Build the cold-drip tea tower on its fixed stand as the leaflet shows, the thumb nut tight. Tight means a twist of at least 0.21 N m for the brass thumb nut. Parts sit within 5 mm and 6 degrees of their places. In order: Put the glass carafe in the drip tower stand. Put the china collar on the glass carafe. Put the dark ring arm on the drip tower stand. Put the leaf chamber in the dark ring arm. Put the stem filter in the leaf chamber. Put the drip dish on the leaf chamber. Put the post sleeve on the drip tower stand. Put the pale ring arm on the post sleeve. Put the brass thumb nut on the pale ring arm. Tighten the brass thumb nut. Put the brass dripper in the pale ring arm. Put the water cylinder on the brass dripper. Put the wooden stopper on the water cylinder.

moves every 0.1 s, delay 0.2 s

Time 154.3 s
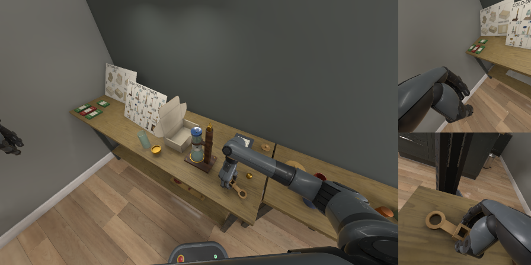C546 R544672322532595497429522434031t517522624i526569625m506569625r487540567e596600277 L345590316500600500569500427020t517471624i525435624m506435625r487459567e375564210 E496546

Rt501518496i500494498m500492497r500500497
Rt502519495i499492498m500492497
Ri499491498m500491497r500500497
Rt502517496r500500497
hold
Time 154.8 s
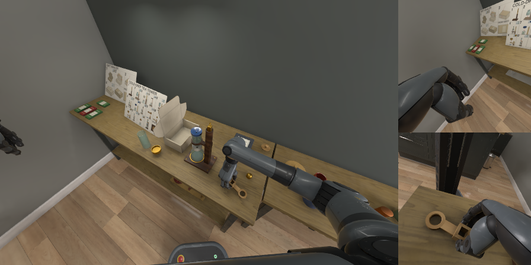C546 R544672322532595497429522434028t517524623i525569624m506569624r487540564e596600277 L345590316500600500569500427020t517471624i525435624m506435625r487459567e375564210 E496546

Rr500500497
R500494500500501500500
R500483500500504500500
R500474500500508500500r500501497
R500470500499513500500
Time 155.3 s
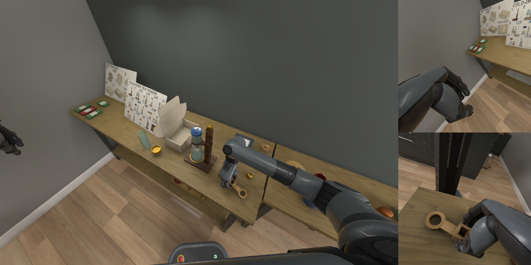C546 R544669322532595496428522434028t517524623i525568624m506569624r487540560e596599277 L345590316500600500569500427020t517471624i525435624m506435625r487459567e375564210 E496546

R501469501499517500500
R501469501499518501500
R501469501500518501500r500501499
R501469501500518500500
R501469501499518500500
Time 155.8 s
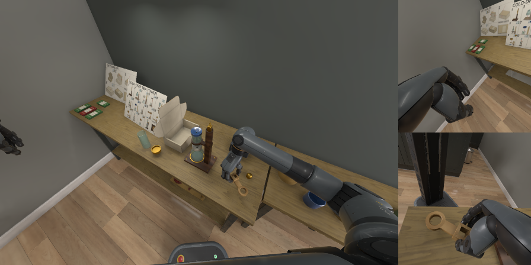C546 R544653323529595487412521457028t517524623i525568624m506569624r487541558e603596274 L345590316500600500569500427020t517471624i525435624m506435625r487459567e375564210 E496546

R501469501499518500500
R501470501499518500500
R501470501500518500500
R501469501500518500500
R501469500499518501500
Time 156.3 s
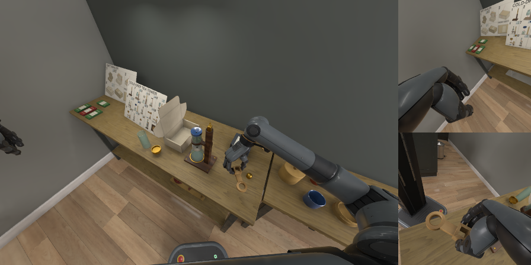C546 R544635323523595478403521490028t517524623i525568624m506569624r486542557e609591269 L345590316500600500569500427020t517471624i525435624m506435625r487459567e375564210 E496546

R501469501499517501500
R501469501500517500500
R501469501500518500500
R501469501500518500500
R502469501499518500500
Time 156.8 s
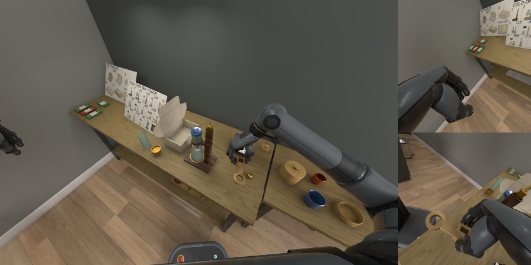C546 R544618323514595472405521523028t517524623i525568624m506569624r486542557e614586265 L345590316500600500569500427020t517471624i525435624m506435625r487459567e375564210 E496546

R502469503499517501500
R503470507500517500500
R505472511500518500500
R507474515500518500500
R508477518500518500500
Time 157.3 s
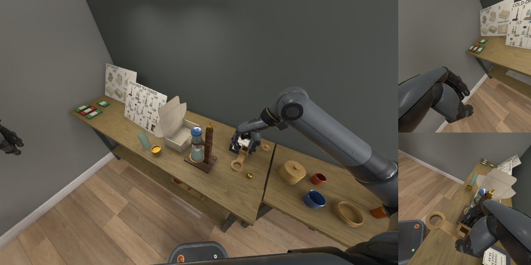C546 R545601325503595469418520554028t517524623i525568624m506569624r486542557e618580263 L345590316500600500569500427020t517471624i525435624m506435625r487459567e375564210 E496546

R509480522500517500500
R510484524500517500500
R510487526500518500500
R510490527500518500500
R509492528501518500500
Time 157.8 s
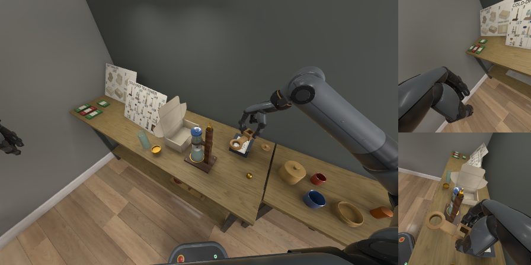C546 R549590336492595470442520579028t517524623i525568624m506569624r486542557e619575266 L345590316500600500569500427020t517471624i525435624m506435625r487459567e375564210 E496546

R508493529501518500500
R503492528501517500500
R495490526500517499500
R486490520500518499500
R478490513501518500500
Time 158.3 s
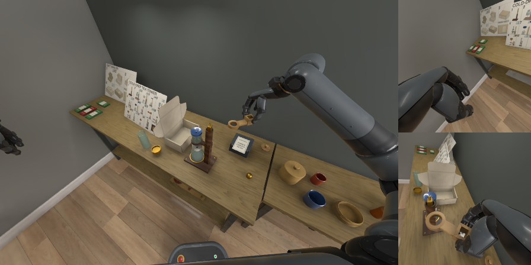C546 R552585352482595475472519594028t517524623i525568624m506569624r486542557e616572272 L345590316500600500569500427020t517471624i525435624m506435625r487459567e374564210 E496546

R473490505501518500500
R471491499501518499500
R470493495501517500500
R470494493501517500500
R470497493500518500500
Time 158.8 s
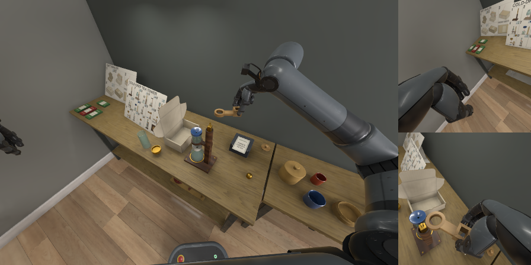C546 R539580357475595483506519598028t517524623i525568624m506569624r486542557e610570283 L345590316500600500569500428020t517471624i525435624m506435625r487459567e375564210 E496546

R469500493500518500500
R471505494500517500500e483492518
R475511494500517499500e487488515
R483516495500514500500e492491509
R490517497500508500500e498496503
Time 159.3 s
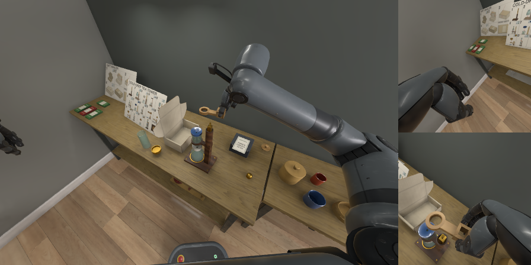C546 R523580354471596493538518591028t517524623i525568624m506569624r486542557e601568293 L345590316500600500569500428020t517471624i525435624m506435625r487459567e375564210 E496546

R497513499500503500500e500500500
R500506500e499502500
hold
hold
R494503501500501501500
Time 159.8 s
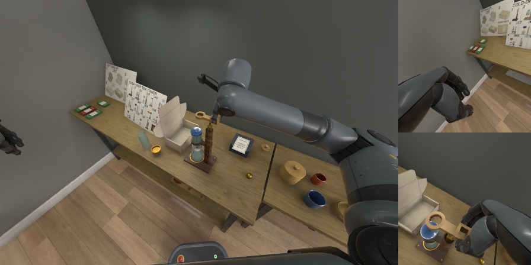C546 R519586353471596496548518586028t517524623i525568624m506569624r486542557e598567296 L345590316500600500569500427020t517471624i525435624m506435625r487459567e374564210 E496546

R489507503501501501500
R490511504502501501500
R493514503
R497513501501501500500
R500510500
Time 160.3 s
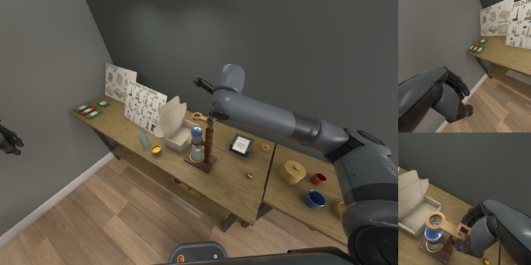C546 R515590355470595498549517586028t517524623i525568624m506569624r486542557e596568297 L345590316500600500569500427020t517471624i525435624m506435625r487459567e375564210 E496546

R500506499
hold
hold
hold
R500500500
R500502500
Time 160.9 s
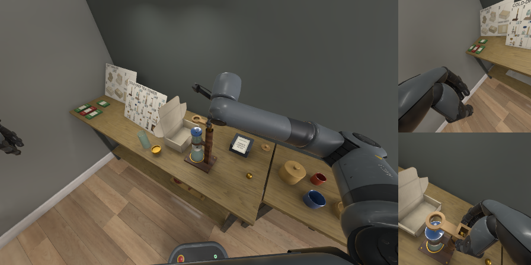C546 R514594355470595499549517585028t517524623i525568624m506569624r486542557e596570297 L345590316500600500569500427020t517471624i525435624m506435625r487459567e375564210 E496546

R500505500
R501505500
R501505500
R500505500
R500505500
R500504500
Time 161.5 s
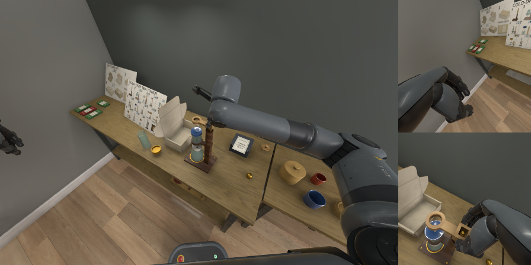C546 R515596355470595499549517585028t517524623i525568624m506569624r486542557e596571296 L345590316500600500569500427020t517471624i525435624m506435625r487459567e375564210 E496546

R500504500
R500505500
R500505500
R500505500
R501504500
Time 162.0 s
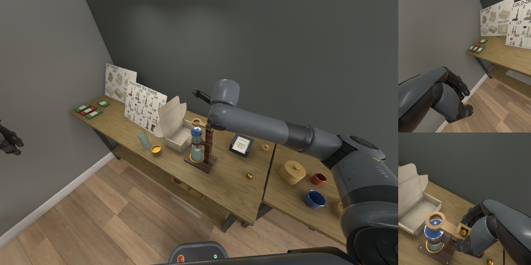C546 R514599355470595499549517585028t517524623i525568624m506569624r486542557e596573296 L345590316500600500569500427020t517471624i525435624m506435625r487459567e375564210 E496546

R501503500
R500503499
R500504500
hold
R500500500500500500500
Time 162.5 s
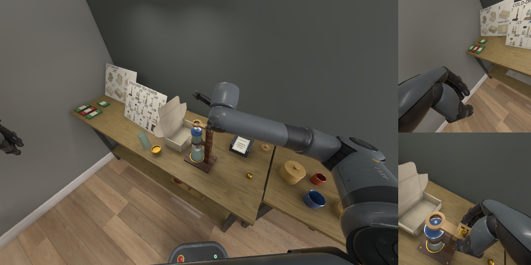C546 R514600355470595499549516585028t517524623i525568624m506568624r486542557e596573295 L345590316500600500569500427020t517471624i525435624m506435625r487459567e375564210 E496546

hold
hold
hold
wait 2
R500501500499500500500t502514497i499492498m500493499
Rt501506499i500497499m500497499
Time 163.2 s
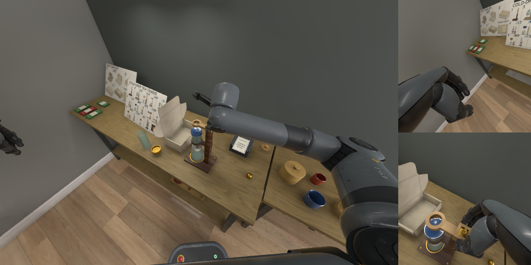C546 R514600355470595499549516585028t517524623i525568624m506568624r486542557e596573295 L345590316500600500569500427020t517471624i525435624m506435625r487459567e375564210 E496546

Rt500499500i500501500m500501500
Rt500499500
Rt500499500i500502500m500502500
Rt500498500i500502500m500502500
Rt500496500i500505500m500505500
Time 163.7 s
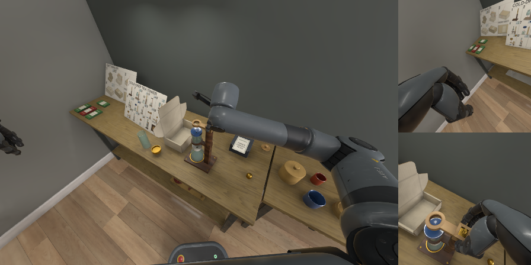C546 R514601355470595499549517585031t517522623i526570624m506570624r486542557e596573295 L345590316500600500569500427020t517471624i525435624m506435625r487459567e375564210 E496546

Rt500492500i501508500m500508500r500499505
Rt500494500r500498506
Rr500498508
Ri500502500
Rr500500504
hold
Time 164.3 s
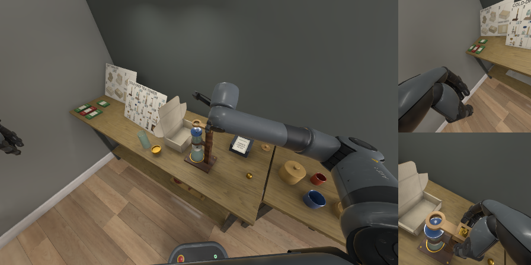C546 R514601355470595499549517585047t517515623i526578624m506578624r487540563e596573295 L345590316500600500569500427020t517471624i525435624m506435625r487459567e375564210 E496546

hold
R501487500t500498500i500502500m500502500
R501473500500499500500t500494500i501505500m500506500
R501463500500499499500
R505460501500499498500
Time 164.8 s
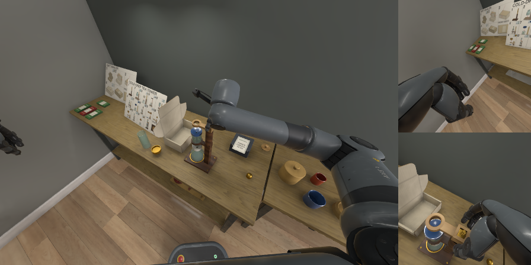C546 R514597355470595499549517585049t517514623i527580624m506580624r487540566e596573296 L345590316500600500569500427020t517471624i525435624m506435625r487459567e375564210 E496546

R519477503500498497500
R534500506500497496500
R539522507500497496500e528500477
R538536506501497496500
R535542505501498496500
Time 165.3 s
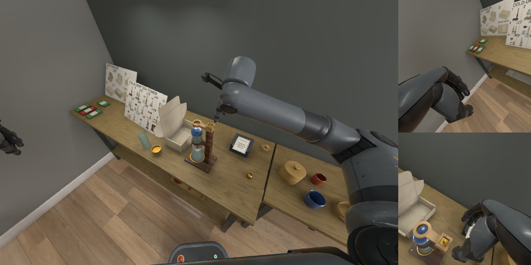C546 R525587357475597498547514587059t517509623i527584624m506584624r487540566e600567295 L345590316500600500569500427020t517471624i525435624m506435625r487459567e375564210 E496546

R533543504500498496500
R531543501501497495500
R531544497501497495500
R530544491501498496500e516502475
R529544486501498496500e516500474
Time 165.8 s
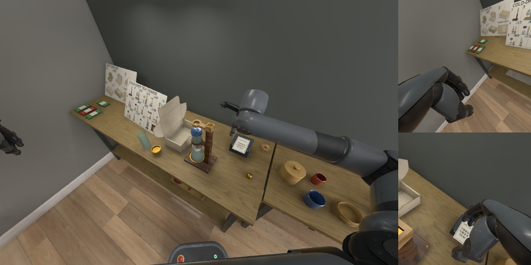C546 R544610358484599498543509590059t517509623i527584624m506584624r487540566e612570281 L345590316500600500569500427020t517471624i525435624m506435625r487459567e375564210 E496546

R526543480501498496500e514501474
R524543476501498496500e513500474
R522542475501497496500
R521542474501497496500
R520540475501498496500
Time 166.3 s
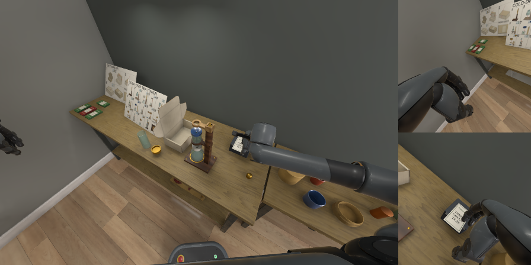C546 R559634349492600498539505592059t517509623i527584624m506584624r487540566e620571267 L345590316500600500569500427020t517471624i525435624m506435625r487459567e375564210 E496546

R519537477501498496500
R515533480501498497500
R512528484501499498500
R509523489500499498500
R505517494
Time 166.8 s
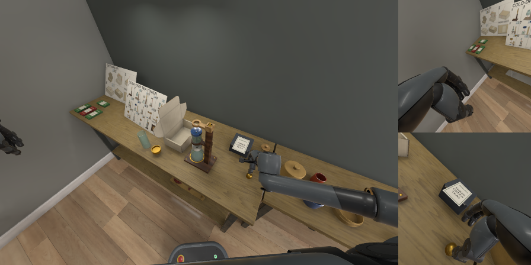C546 R569655336499600500535500594059t517509623i527584624m506584624r487540566e623573256 L345590316500600500569500427020t517471624i525435624m506435625r487459567e374564210 E496546

R502509497
R501503499
hold
hold
R502510498t500505500i500497500m500498500
R503521497500501500500t500506500i500495500m500495500e497509500
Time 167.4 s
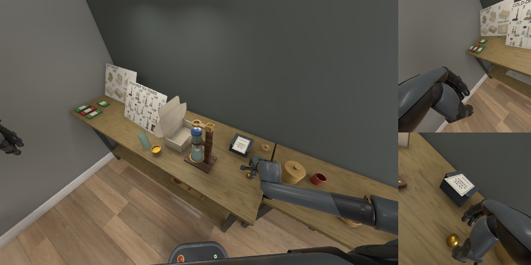C546 R571661334500600500535500594059t517509623i527584624m506584624r487540566e623576253 L345590316500600500569500427020t517471624i525435624m506435625r487459567e375564210 E496546

R502523498
R501520500t500501500i500499500m500500501
R500517499t500506500i500498500m500498500r500500499
R499512500t500501500i500499500r500500501
R500506500t500504500i500497500m500497499r500500499
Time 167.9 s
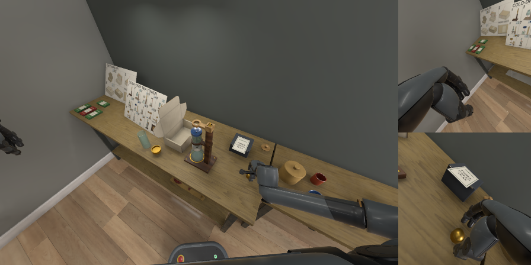C546 R572670333500600500535500594049t517514623i527579624m506580624r487540566e621581253 L345590316500600500569500427020t517471624i525435624m506435625r487459567e374564210 E496546

Rt500498500i500500501m500499500r500500501
hold
Ri500501500
Rt500502500i500497499m500498500
R500501500t500505500i499494499m500495500
Ri500495500
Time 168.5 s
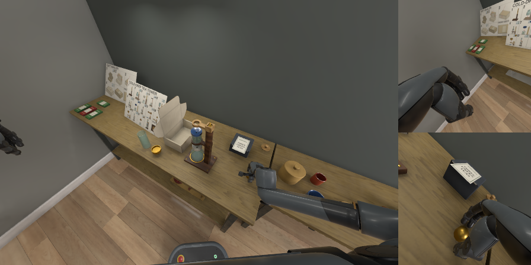C546 R572673333500600500535500594047t517515623i526578625m506579624r487540567e620583253 L345590316500600500569500427020t517471624i525435624m506435625r487459567e375564210 E496546

Rt500504500i500496500m500495500
Rt500504500i500496500m500495500
Ri500495500m500495500
Rt500503500m500495500
Rt500504500i500496500m500495500
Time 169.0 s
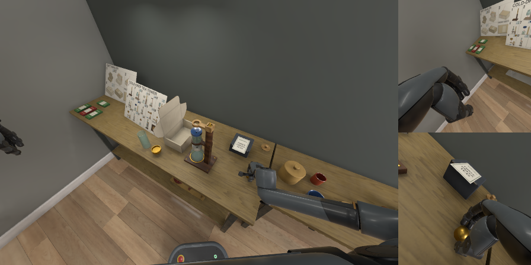C546 R572673333500600500535500593035t517521623i526572624m506573624r487540567e620583253 L345590316500600500569500427020t517471624i525435624m506435625r487459567e375564210 E496546

Ri500495500m500495500
Rt500501500m500495500
Rt500499500i500500499m500495500
Ri500501500m500498500
Rt500508499i500496499m500498499r500500499
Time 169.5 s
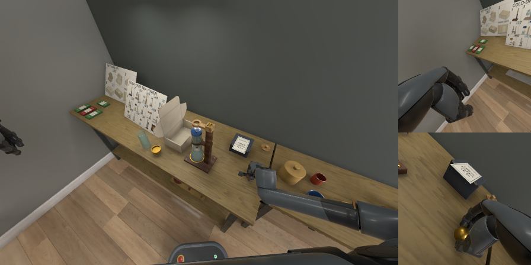C546 R572673333500600500535500593027t517524624i525568625m506565624r487540567e620583253 L345590316500600500569500427020t517471624i525435624m506435625r487459567e375564210 E496546

Rt501516497i499492499m500496498r500500497
Rt502521495i499489498m500493497
Rt502517496i499491498m500494497r500500497
Rt502517495i499490497m500493497r500500497
Rt502517495r500500497
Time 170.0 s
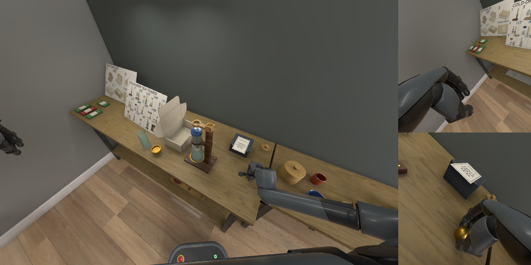C546 R572673333500600500535500594024t517526624i525567625m506564624r487540564e620583253 L345590316500600500569500427020t517471624i525435624m506435625r487459567e375564210 E496546

Rr500500497
R500499500r500500497
R500488501500498500500
R499475504500495500500r500501497
R496466514500490500500
R493461523500485500500
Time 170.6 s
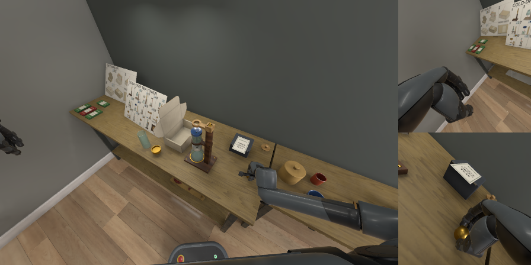C546 R572671333500600500534500594023t517526623i525567625m506564624r487541560e620582253 L345590316500600500569500427020t517471624i525435624m506435625r487459567e375564210 E496546

R491460530500483500500r500501499e503473517
R489461535500482501500
R489462537500482501500
R489463537500482500500
R489463537501481500500
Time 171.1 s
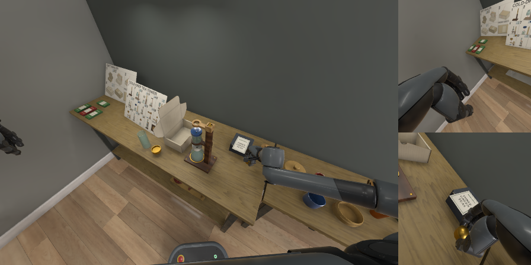C546 R568651346500600500508500600023t517526623i525567625m506564624r487542557e623569260 L345590316500600500569500427020t517471624i525435624m506435625r487459567e375564210 E496546

R488463536501481500500
R486462534500482500500
R483460530500482501500
R479458523500482501500
R474458514501482500500
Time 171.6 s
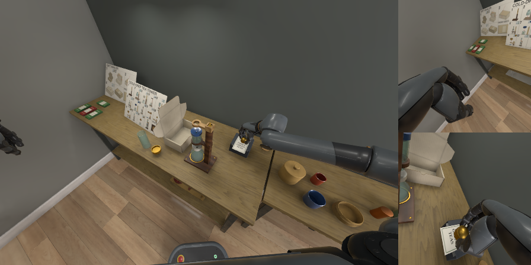C546 R561631366500600500472500596023t517526623i525567625m506564624r487542557e619560272 L345590316500600500569500427020t517471624i525435624m506435625r487459567e374564210 E496546

R471458504501482500500
R468459495500481500500
R466462488500481500500e494486511
R465463485500482500500
R466464484499482500500
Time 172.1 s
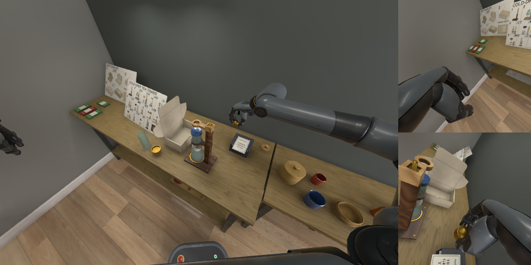C546 R546608372499600500441500580023t517526623i525567625m506564624r487542557e615553281 L345590316500600500569500427020t517471624i525435624m506435625r487459567e375564210 E496546

R465464484499482500500
R466466485500483501500
R467471485500484501500
R470482486499486500500
R475494488499488500500
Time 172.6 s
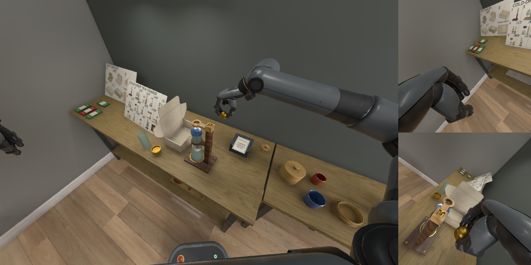C546 R527589364499600500417499555023t517526623i525567625m506564624r487542557e610548287 L345590316500600500569500427020t517471624i525435624m506435625r487459567e375564210 E496546

R484506492500493500500
R493513497500497500500e497503503
R499510499e500501500
R501503499500499501500
hold
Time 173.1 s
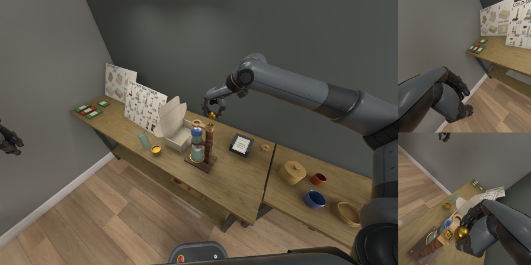C546 R516587358500600499408500539023t517526623i525567625m506564624r487542557e605549292 L345590316500600500569500427020t517471624i525435624m506435625r487459567e375564210 E496546

R500499500
R499499500
R497502496
R496505492
R496506491
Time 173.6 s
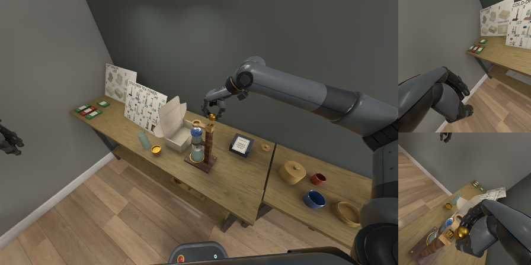C546 R516588358499600499408500538023t517526623i525567625m506564624r487542557e605550292 L345590316500600500569500427020t517471624i525435624m506435625r487459567e375564210 E496546

R497505493
hold
hold
R500500500
hold
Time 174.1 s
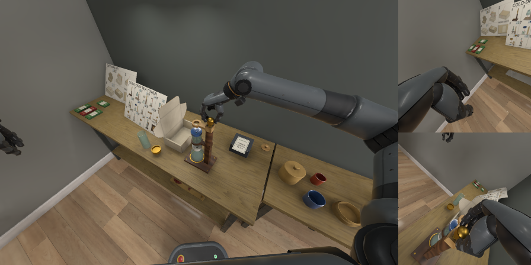C546 R514591355499600499408500538023t517526623i525567625m506564624r487542557e606551292 L345590316500600500569500427020t517471624i525435624m506435625r487459567e375564210 E496546

R500500499499500500500
R500501499
R501503500
R501505500
R501504500
R500506499
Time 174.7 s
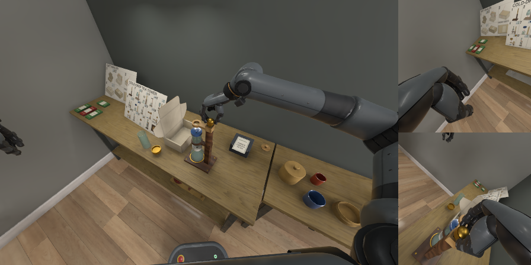C546 R514592355499600498408500538023t517526623i525567625m506564624r487542557e606551292 L345590316500600500569500427020t517471624i525435624m506435625r487459567e375564210 E496546

R500500500
hold
hold
hold
hold
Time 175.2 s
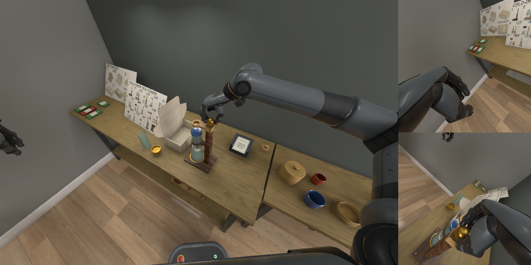C546 R514592355499600498408500538023t517525623i525567624m506563624r487542557e606551292 L345590316500600500569500427020t517471624i525435624m506435625r487459567e375564210 E496546

hold
R501497500
R501495500
R500496500
hold
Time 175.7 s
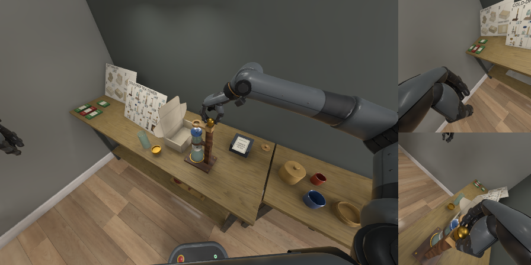C546 R514591355499600498408500538023t517525623i525567624m506563624r487542557e606551292 L345590316500600500569500427020t517471624i525435624m506435625r487459567e375564210 E496546

hold
R500500500
R499502501499500500500
R499503501
R499503501
R500504500
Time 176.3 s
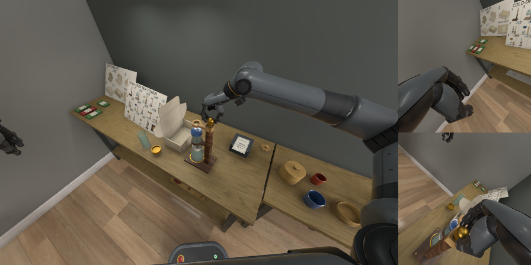C546 R514591355499600498408500538023t517525623i525567624m506563624r487542557e605551292 L345590316500600500569500427020t517471624i525435624m506435625r487459567e375564210 E496546

R500504499
R500503499
R500502500
R500502500
R500502499
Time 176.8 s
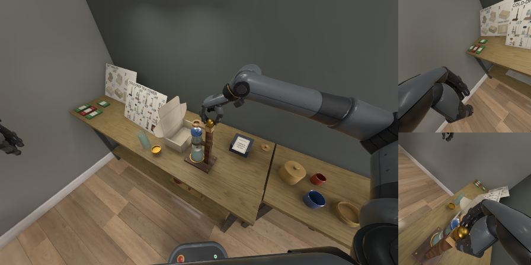C546 R513593355499600497408500538023t517525623i525567624m506563624r487542557e605552292 L345590316500600500569500427020t517471624i525435624m506435625r487459567e375564210 E496546

R500501499
R500500500
hold
hold
R500500499
R500501499
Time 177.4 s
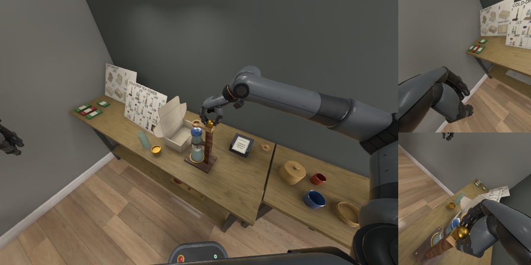C546 R513595355499600497408500538023t517526623i525567624m506564624r487542557e605552292 L345590316500600500569500427020t517471624i525435624m506435625r487459567e375564210 E496546

R500502499
R500503499
hold
R500499500t503517496i499489497m500494498r500501499
hold
R500500499
R500500499
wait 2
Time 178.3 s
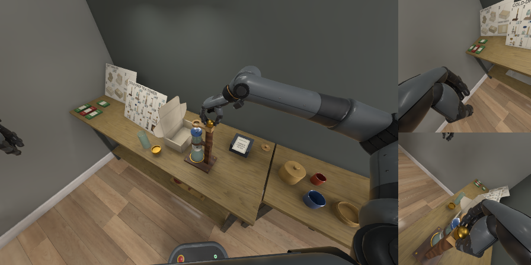C546 R513595355499600497408500538023t517525623i525567624m506564624r486543556e605552292 L345590316500600500569500427020t517471624i525435624m506435625r487459567e375564210 E496546

Rt502512497i499492498m500496499
Rt501504500i500498500m500499500
Rt500499500i500501500m500501500
Rt500499500i500501500m500501500
Rt500498500i500502500m500502500
Rt500498500i500502500m500503500
Rt500494500i501506500m500509500r500499502
Rt500489500i501511500m500514500r500498506
Rt500485500i501516500m500517500r500497506
Rt500487500i501513500m500515500r500498507
Rt500492500m500509500r500499505
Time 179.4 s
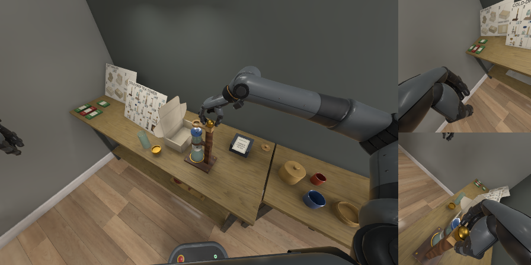C546 R513595355499600497408500538039t517518624i526574625m506573625r487542558e605552292 L345590316500600500569500427020t517471624i525435624m506435625r487459567e375564210 E496546

Rr500500504
Ri500501500
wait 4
R501500499
R502500499
R502500499
